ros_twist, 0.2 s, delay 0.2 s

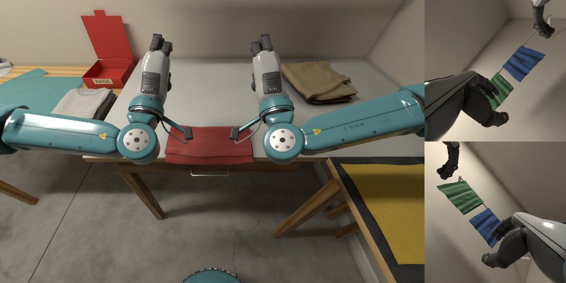R 583 -106 1099, 97 -3 -24, 24 12 96, 44, tips 15 18 124, 21 76 125, 4 77 126. L 583 110 1100, 97 2 -24, -24 12 -96, 44, tips 15 -17 124, 21 -76 126, 4 -77 126. Base. Head 0 50. Camera 171 0 1293, 64 0 -77, 0 -100 0

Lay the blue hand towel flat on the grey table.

right_twist: {linear: {x: 0.045, y: -0.002, z: 0.061}, angular: {x: -0.08, y: -0.59, z: 0.07}}
right_gripper: {position: 0.044}
right_thumb: {thumb_x: 0.000, thumb_y: 0.000, thumb_z: 0.000}
right_index: {index_x: 0.000, index_y: 0.000, index_z: 0.000}
right_middle: {middle_x: 0.000, middle_y: 0.000, middle_z: 0.000}
left_twist: {linear: {x: 0.043, y: -0.006, z: 0.063}, angular: {x: 0.03, y: -0.64, z: -0.07}}
left_gripper: {position: 0.044}
left_thumb: {thumb_x: 0.000, thumb_y: 0.000, thumb_z: 0.000}
left_index: {index_x: 0.000, index_y: 0.000, index_z: 0.000}
left_middle: {middle_x: 0.000, middle_y: 0.000, middle_z: 0.000}
cmd_vel: {linear: {x: 0.000, y: 0.000}, angular: {z: 0.00}}
head: {pan: 0.00, tilt: 0.00}
